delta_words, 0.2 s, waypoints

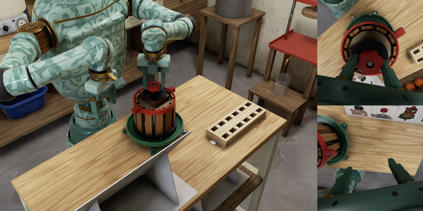R -179 668 849, 0 100 0, -46 0 -89, 80. L -21 690 1005, 0 100 0, 100 0 -9, 51. Base. Camera 921, 0 61 79, 100 1 0

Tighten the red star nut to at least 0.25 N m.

R right 0 L down 1 away 1 cw 30 close 10 B500500500
